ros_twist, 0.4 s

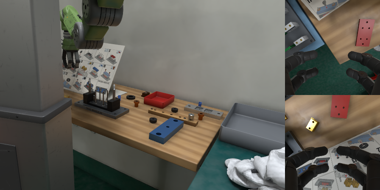R 498 169 140, -1 0 -100, 71 70 0, 14, tips 18 -15 133, 18 15 133, -18 15 133, -18 -15 133. L 507 397 164, 0 0 -100, -79 -61 0, 54, tips 18 35 135, 18 -35 135, -18 -35 134, -18 35 135. Base. Camera -512 -383 388, 93 16 -32, 19 -98 7

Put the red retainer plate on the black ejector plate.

right_twist: {linear: {x: 0.001, y: 0.001, z: -0.001}, angular: {x: 0.00, y: 0.00, z: 0.00}}
right_gripper: {position: 0.126}
right_thumb: {thumb_x: 0.000, thumb_y: -0.124, thumb_z: 0.020}
right_index: {index_x: 0.000, index_y: 0.125, index_z: 0.020}
right_middle: {middle_x: 0.000, middle_y: 0.124, middle_z: 0.019}
right_ring: {ring_x: 0.000, ring_y: -0.124, ring_z: 0.018}
left_twist: {linear: {x: 0.001, y: 0.001, z: -0.001}, angular: {x: 0.00, y: 0.00, z: 0.00}}
left_gripper: {position: 0.054}
left_thumb: {thumb_x: 0.000, thumb_y: 0.000, thumb_z: 0.000}
left_index: {index_x: 0.000, index_y: 0.000, index_z: 0.000}
left_middle: {middle_x: 0.000, middle_y: 0.000, middle_z: 0.000}
left_ring: {ring_x: 0.000, ring_y: 0.000, ring_z: 0.000}
cmd_vel: {linear: {x: 0.000, y: 0.000}, angular: {z: 0.000}}
